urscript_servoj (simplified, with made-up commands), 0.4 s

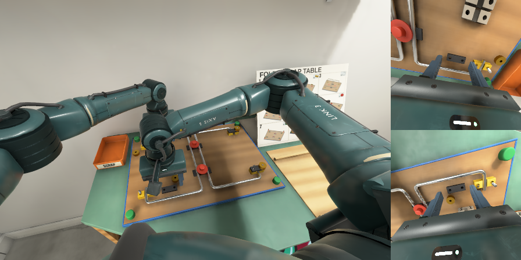R joints 90 21 -99 113 -93 82 -83, 354 -25 48, -1 -1 -100, 10 100 -1, 64. L joints 89 -5 -101 48 98 -81 47, 550 -46 47, -1 -1 -100, 10 99 -1, 63. Torso joints 332. Base. Head -19 41. Camera 109 -27 467, 71 -24 -66, -32 -95 0
right: servoj([1.5702, 0.3647, -1.7358, 1.9654, -1.6266, 1.4236, -1.4411])
right: rq_move(106)
left: servoj([1.5583, -0.0957, -1.7709, 0.8337, 1.7074, -1.4145, 0.8179])
left: rq_move(108)
set_torso([0.332])
set_base([0.000, 0.000, 0.0000])
set_head([-0.3303, 0.7202])

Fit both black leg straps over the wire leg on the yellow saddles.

right: servoj([1.5308, 0.3567, -1.7688, 1.9472, -1.6767, 1.3931, -1.4420])
right: rq_move(156)
left: servoj([1.5185, -0.1053, -1.7795, 0.8108, 1.6846, -1.3872, 0.8087])
left: rq_move(155)
set_base([0.000, 0.000, 0.0001])
